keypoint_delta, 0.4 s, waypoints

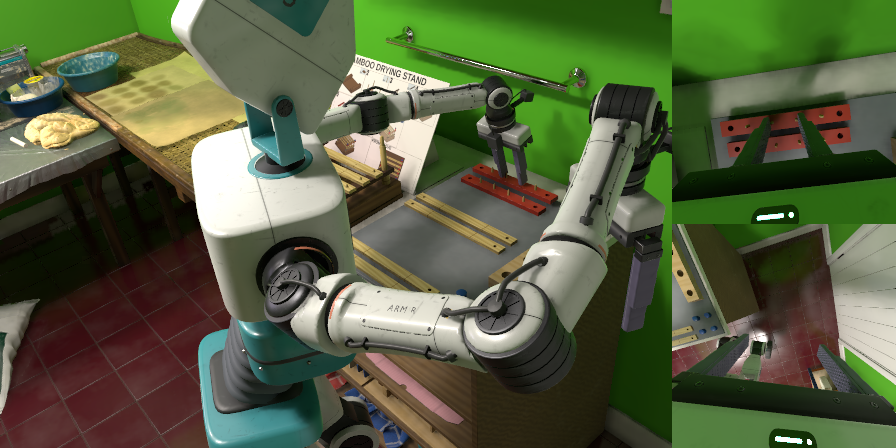R 284 604 671, 0 100 0, 24 0 -97, 128. L 340 873 1422, 21 97 16, 61 0 -79, 51. Base. Camera 923, -7 56 83, 99 13 0

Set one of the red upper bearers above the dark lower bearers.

R500500500 L479437491492500512497501490
